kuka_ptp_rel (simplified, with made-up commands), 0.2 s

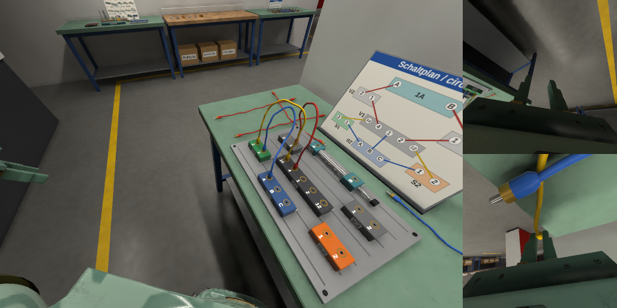R joints 88 122 -118 94 43 -35 -86, 156 -799 37, 26 -65 -72, 94 35 1, 12. L joints 104 127 -89 125 124 -87 8, 268 520 180, 42 -12 -90, 26 97 -1, 34. Torso joints 347. Base. Head 12 47. Camera 140 16 503, 66 14 -74, 21 -98 0

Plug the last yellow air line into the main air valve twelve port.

R: PTP_REL {A1 3.18, A2 0.41, A3 -2.93, A4 -0.79, A5 -3.48, A6 -0.94, A7 3.01}
R: GRIP(0.0)
L: PTP_REL {A1 -0.01, A2 0.03, A3 0.04, A4 0.06, A5 0.01, A6 -0.01, A7 0.03}
